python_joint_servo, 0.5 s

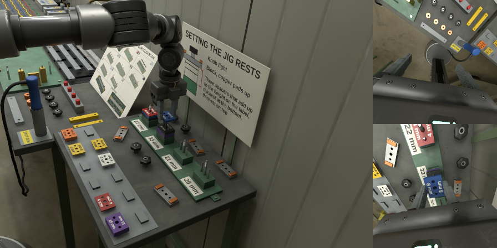R joints 99 37 -120 65 -70 16 50, 615 -421 117, 0 0 -100, 94 -34 0, 39. L joints 126 28 -88 136 -78 36 -157, 353 160 349, 0 0 -100, 0 -100 0, 110. Torso joints 788. Base. Camera -126 -1008 683, 70 48 -53, 61 -79 10
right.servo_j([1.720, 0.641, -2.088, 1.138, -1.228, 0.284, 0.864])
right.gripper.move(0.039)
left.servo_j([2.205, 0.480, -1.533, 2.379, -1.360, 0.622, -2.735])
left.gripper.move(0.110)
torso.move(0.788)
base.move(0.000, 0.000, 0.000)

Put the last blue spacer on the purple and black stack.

right.servo_j([1.666, 0.635, -2.084, 1.117, -1.188, 0.264, 0.861])
right.gripper.move(0.028)
